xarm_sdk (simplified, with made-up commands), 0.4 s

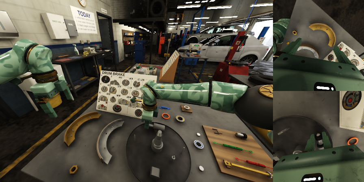R 513 52 939, 1 1 -100, 100 -1 1, 25. L 399 424 1084, 1 0 -100, 94 35 1, 110. Base. Head 14 31. Camera 176 26 1344, 83 21 -51, 25 -97 0
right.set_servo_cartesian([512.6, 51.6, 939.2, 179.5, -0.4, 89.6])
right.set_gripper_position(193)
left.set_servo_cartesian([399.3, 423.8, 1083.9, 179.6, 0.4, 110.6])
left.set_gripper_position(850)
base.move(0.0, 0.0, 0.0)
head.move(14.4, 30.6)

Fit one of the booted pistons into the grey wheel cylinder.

right.set_servo_cartesian([512.2, 29.2, 937.3, 179.8, 0.8, 89.2])
right.set_gripper_position(115)
left.set_servo_cartesian([399.0, 421.0, 1085.2, 179.5, 0.2, 110.6])
base.move(0.0, -0.2, -0.1)
